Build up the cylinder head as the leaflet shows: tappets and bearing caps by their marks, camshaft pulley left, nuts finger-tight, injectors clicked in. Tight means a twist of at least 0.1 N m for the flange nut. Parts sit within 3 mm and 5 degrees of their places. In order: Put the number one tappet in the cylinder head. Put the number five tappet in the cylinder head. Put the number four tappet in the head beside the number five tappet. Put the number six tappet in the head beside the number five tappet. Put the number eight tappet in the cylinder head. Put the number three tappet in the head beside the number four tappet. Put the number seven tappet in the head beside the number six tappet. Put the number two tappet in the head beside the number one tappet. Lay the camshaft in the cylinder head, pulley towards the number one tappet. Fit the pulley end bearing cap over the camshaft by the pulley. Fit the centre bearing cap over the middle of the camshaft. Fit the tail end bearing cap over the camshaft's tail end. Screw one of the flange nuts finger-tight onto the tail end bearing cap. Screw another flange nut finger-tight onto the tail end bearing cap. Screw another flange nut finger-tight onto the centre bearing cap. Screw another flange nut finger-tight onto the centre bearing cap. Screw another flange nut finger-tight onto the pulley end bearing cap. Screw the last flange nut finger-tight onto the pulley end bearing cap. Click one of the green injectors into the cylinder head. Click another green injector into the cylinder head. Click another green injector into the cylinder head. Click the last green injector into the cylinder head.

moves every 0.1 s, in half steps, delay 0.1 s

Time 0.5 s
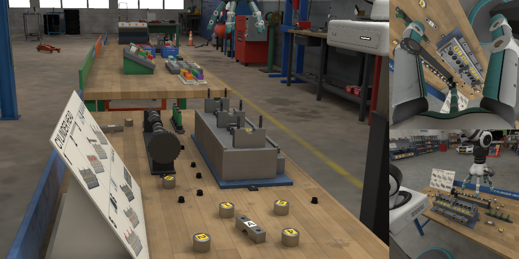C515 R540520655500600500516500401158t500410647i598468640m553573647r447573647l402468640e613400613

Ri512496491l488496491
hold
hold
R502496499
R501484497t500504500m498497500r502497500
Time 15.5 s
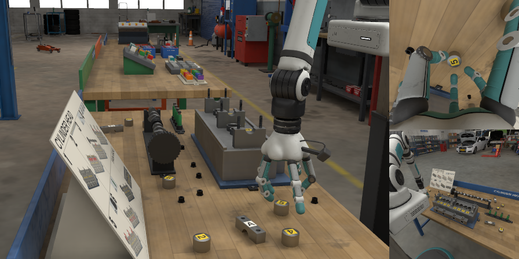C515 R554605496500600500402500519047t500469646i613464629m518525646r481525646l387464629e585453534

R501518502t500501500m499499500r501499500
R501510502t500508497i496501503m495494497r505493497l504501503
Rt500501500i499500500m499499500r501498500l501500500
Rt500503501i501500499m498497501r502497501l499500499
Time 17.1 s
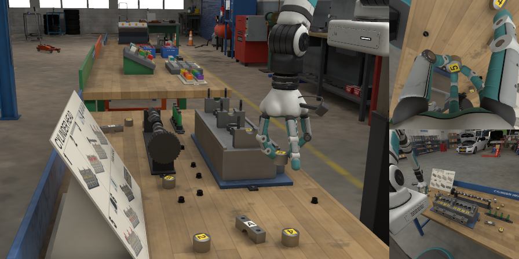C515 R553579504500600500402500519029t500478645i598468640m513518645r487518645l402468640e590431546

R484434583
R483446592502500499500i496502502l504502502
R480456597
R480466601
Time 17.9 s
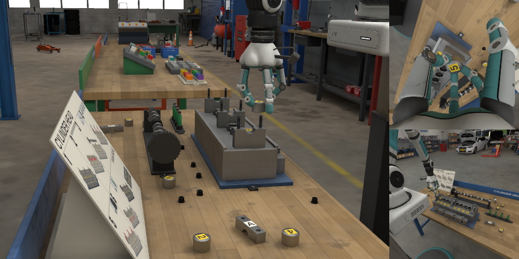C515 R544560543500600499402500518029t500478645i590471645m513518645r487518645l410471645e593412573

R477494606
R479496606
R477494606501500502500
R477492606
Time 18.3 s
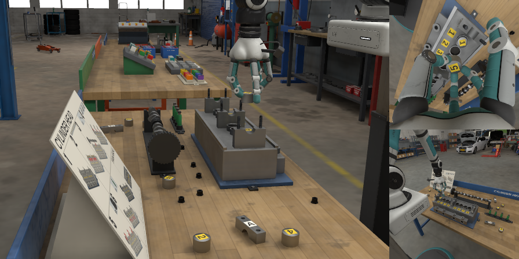C515 R539558566500600500402501517029t500478645i590471645m513518645r487518645l410471645e591410584

R479494606
R479500606
R479510604i499500500r509485491l501500500
R481530594502498499500
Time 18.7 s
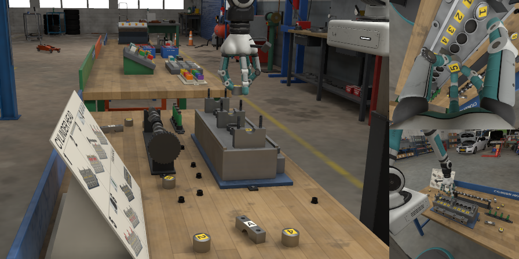C515 R535558585500600499402500517029t500478645i590471645m513518645r487518645l410471645e590410594

R484552578
R492572548
R497580520
R501566504501500502500
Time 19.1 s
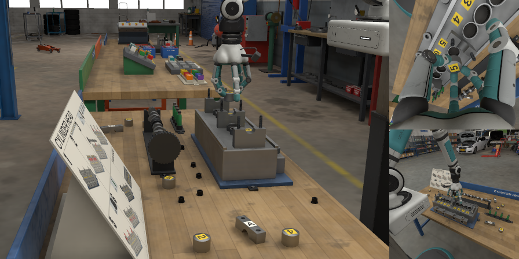C515 R530568604501600500401501516029t500478645i589471645m513518645r487518645l411471645e580417602

R502544499
R503520501
hold
hold
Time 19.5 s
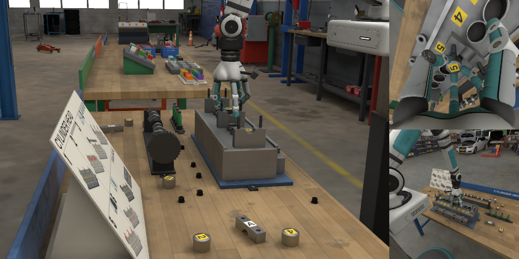C515 R530579605500600500401500516029t500478645i589471645m513518645r487518645l411471645e573424603

R502498499
hold
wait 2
R502500499
hold
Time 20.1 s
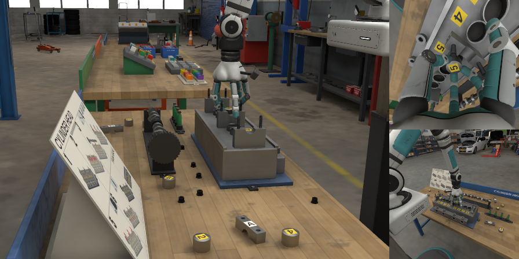C515 R530579605500600500401500516029t500478645i589471645m513518645r487518645l411471645e573424603

hold
hold
Rm492487492
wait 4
R501504502
R499510503
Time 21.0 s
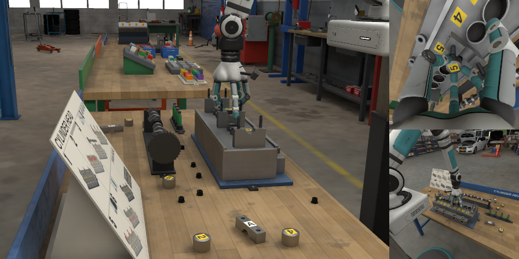C515 R530580605500600500401500516029t500478645i589471645m513518645r487518645l411471645e573424602

R501516502
R500518500
R500516500
R503514501
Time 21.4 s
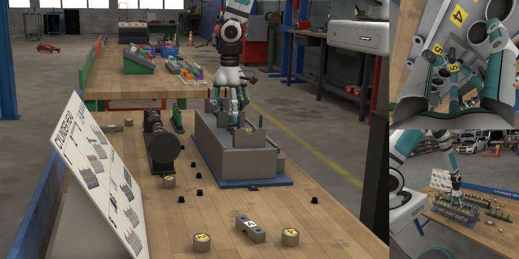C515 R530583605500600500401500516029t500478645i589471645m513518645r487518645l411471645e570426603

hold
hold
hold
Rt500514493m493490495r507489494
Rt500505498m498497498r503496498
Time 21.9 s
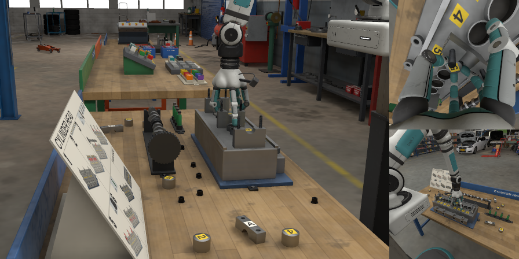C515 R530585605500600500401500516029t500478645i589471645m513518645r487518645l411471645e569428603

Rt500499500m500501500r500501500
hold
Rm500500499r499500500
Rt500499499m500500499r499500499
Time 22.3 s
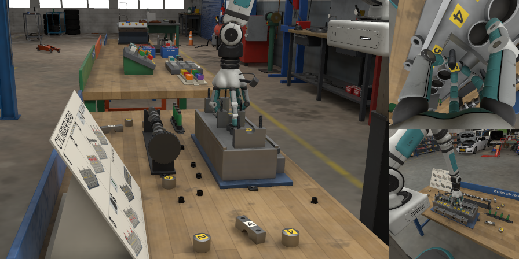C515 R530585605500600500401500516033t500476646i589471645m514520646r486520646l411471645e569428603

Rt500497500i502499499m502502500r498502500l498499499
Rt500495500m503504500r497504500
Rt500497500
Rt500498500i506498497l494498497
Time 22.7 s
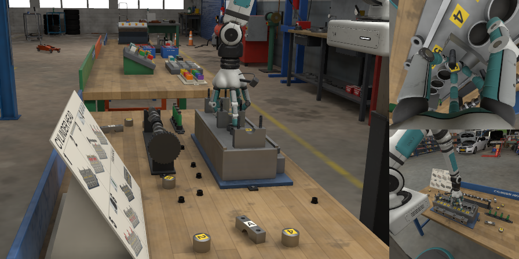C515 R530585605500600500401500516037t500473645i590471644m515521645r484521646l410471644e569428603

R501496502
R501478502r498502500
R503452501i505499497l495499497
R501422497t500499501i510497493m501501501r499501501l490497493
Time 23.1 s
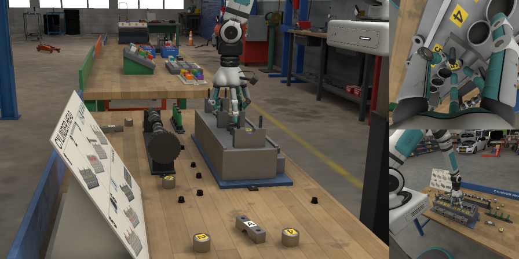C515 R530582605500600500401500516043t500471645i596469642m517524645r482524646l405469642e570427603

R504402492t500498501i511496492l489496492
R507400472502500499500i510497493m501501501l490497493
R509410450i507498495l493498495
R512436423501500497500t500499500i505498496l495498496
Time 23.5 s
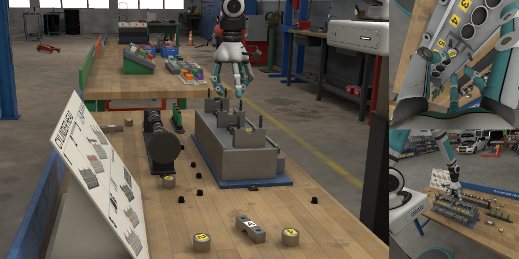C515 R531562600500600501401499517046t500469646i607465634m518525646r482525647l393465634e583414600

R516460405501502497500i505498496m500501500l495498496
R518484393501502497500
R518498393501500497500r500501500
R518510393
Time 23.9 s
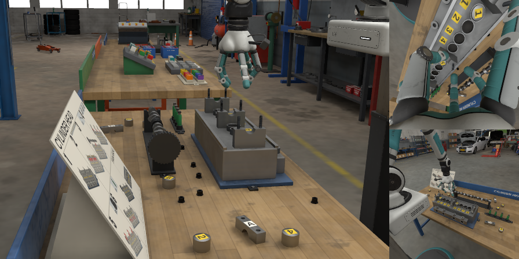C515 R534555579501600502402501517046t500469646i613463629m518525646r482525647l387463629e591409591

R519518395499500498500
R519522395501502497500
R517522396
R517522396500500500500
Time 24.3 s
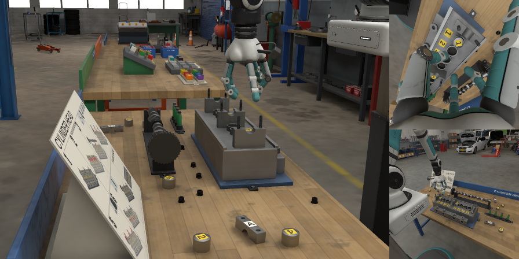C515 R538559556503600504402502518047t500469646i613463629m518525646r482526647l387463629e590412579

R518522398501500497500
R520522397
R517524396499500498500
R517524396502500499500
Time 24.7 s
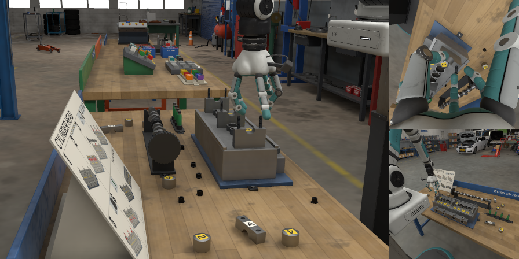C515 R541564533504600506402503518047t500469646i613463629m518526646r482526647l387463629e588418566

R517522396502502499500
R519522395
R517522396499500498500
R518522398501500497500
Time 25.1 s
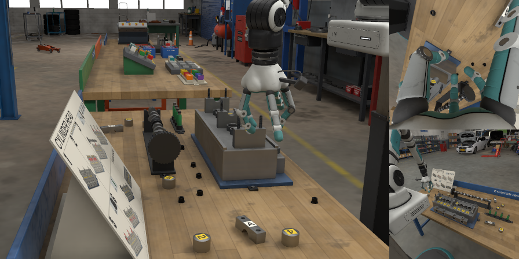C515 R545570510505600508402503519047t500469646i613463629m518526646r482526647l387463629e588427552

R518522398
R518526398501500497500
R518530398
R516536400500502500500
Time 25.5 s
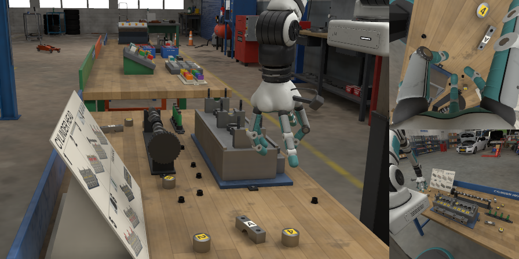C515 R548574490507599510402505519047t500469646i613463629m518526646r482526647l387463629e589439540

R517546406500502500500
R516560415
R513572425499500498500
R510582445
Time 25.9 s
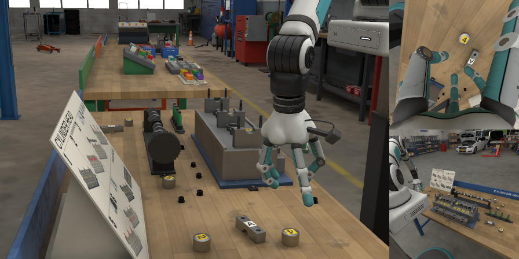C515 R551587467508599511402505520047t500469646i613463629m518526646r482526647l387463629e590458528

R507584468500500500500
R503568486
R501546497
R501522502
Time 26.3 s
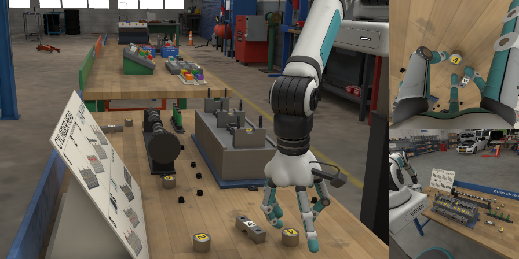C515 R552603460508599512402506520047t500469646i613463629m518526646r482526647l387463629e591479523

hold
hold
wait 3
R500496504
hold
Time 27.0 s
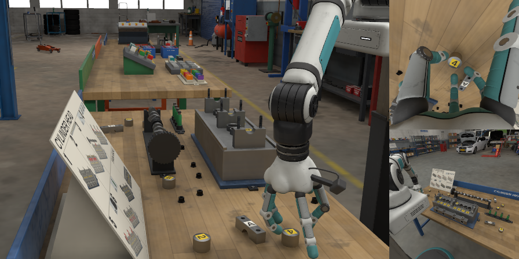C515 R552605460508599511402506520047t500469646i613463629m518526646r482526647l387463629e590482523

R501496504
hold
hold
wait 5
R501510504t500502500m499498500r502497500
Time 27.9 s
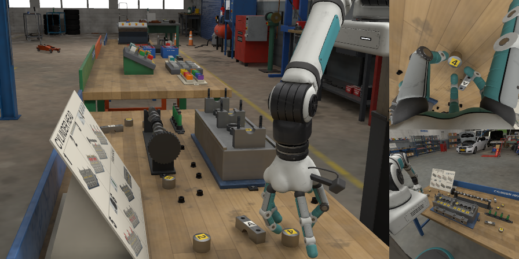C515 R552605460508599511402506520047t500469646i613463629m518526646r482526647l387463629e590482523

R502522506t500506500m497495500r504494500
R504524505t500509500m495493500
R503516501t500504500m498496500
R503508503t500504500m498496500r503495500
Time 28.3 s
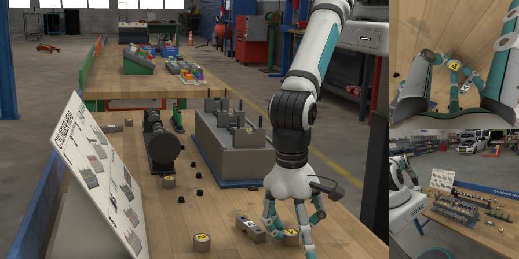C515 R552609461508599512402506520035t500475646i613463629m515521646r485521647l387463629e590485523

Rt500502499m499498499r501498499
R501498502t500508496i498501502m496494497r504494496l502501502
R501498502t500514493i494502505m493491494r507490494l506502505
Rt500515492i493502506m492490493r508489493l507502506
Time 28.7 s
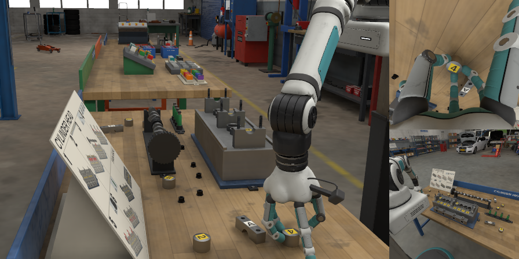C515 R552610461508599511402506520031t500477646i612463630m514519646r486519646l388464630e590487523

R501492504i494502505m492490494l506502505
R501474504i494502505r508489493l506502505
R500450506500498500500i494502505l506502505
R498424518500494500500i494502504l506502504
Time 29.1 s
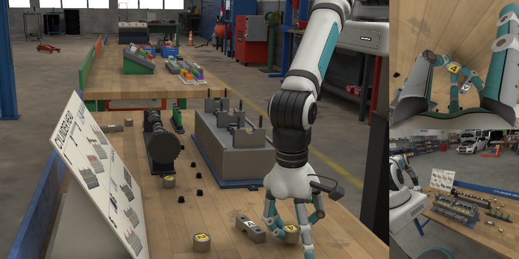C515 R552607461508599511402506520030t500478645i604466637m514519645r487519646l396466637e590484523

R498406535500492500500t500515492i495502504m492489494r509488493l505502504
R495404555500490500500t500517491i497501502m491487493r510487492l503501502
R492412571500488500500t500519489i497501502m490486491r510486491l503501502
R489426585500488500500i499500500l501500500
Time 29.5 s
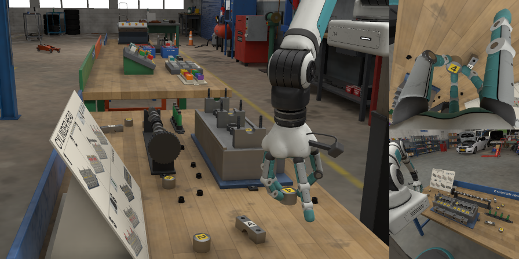C515 R551589470507599511401505513029t500478645i599468640m514518646r487519646l401468641e590463527

R488438594500486500500i502499499r510485491l498499499
R488448600502484499500
R487456603502484499500
R486462605500484500500
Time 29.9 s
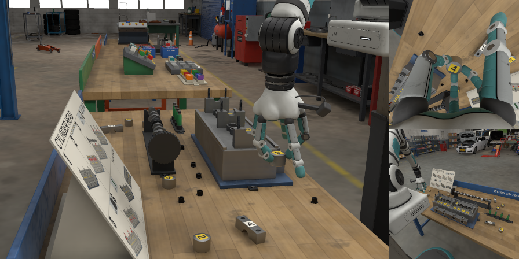C515 R548576490506599512400505503029t500478645i597468642m513518645r487519646l403468642e589443537

R486464605500484500500
R486466605502484499500
R486468605502484499500
R486468607500482500500
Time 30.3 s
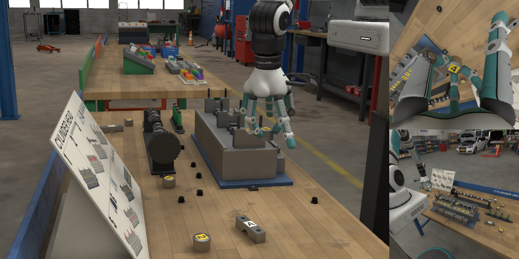C515 R544569512504599512401506490029t500478645i598468642m513518645r487519646l402468642e588430549

R486466607501482502500
R486466607503482501500
R486466607502482499500
R486468607502484499500
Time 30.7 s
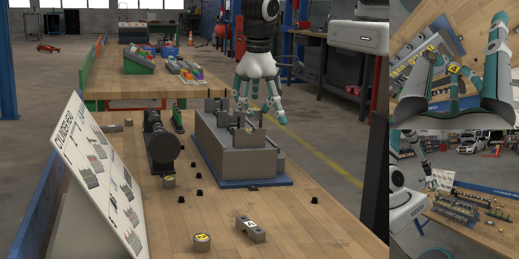C515 R541563535502599512403505477029t500478645i598468642m513518645r487519646l402468642e589420562

R486472607503484501500
R486476607503484501500
R485482610502484499500
R485494610500486500500
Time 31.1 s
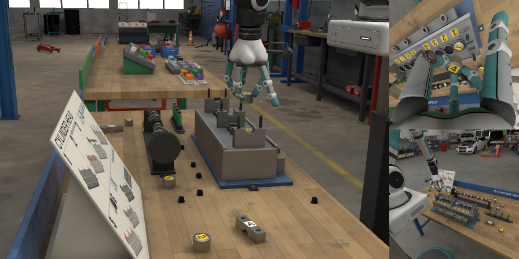C515 R538557558501599513406505465029t500478645i598468642m513518645r487519646l402468642e591413575

R486510607500488500500
R487532597503488501500
R488556583503490501500
R494574558503490501500
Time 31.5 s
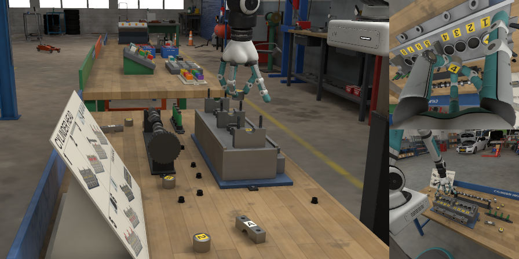C515 R534562580500599513410506456029t500478645i598468642m513518645r487519646l402468642e588412585

R498582535502492499500
R499570515
R501548504501498502500
R503522501
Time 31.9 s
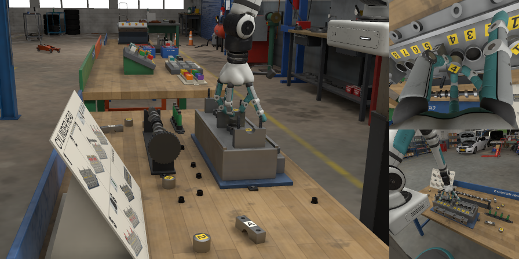C515 R533578586500599514412506452029t500478645i598468642m513518645r487519646l402468642e576422586

R503506501
hold
hold
hold
hold
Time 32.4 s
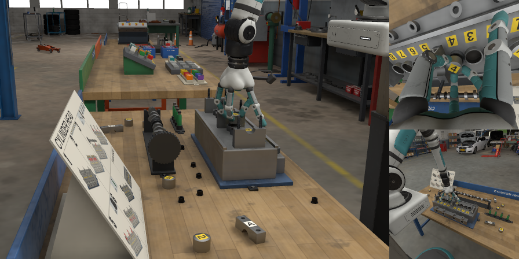C515 R534580586499599514412506452029t500478645i598468642m513518645r487519646l402468642e574424585

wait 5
R501502502
R498508501
R498512501
R501514502
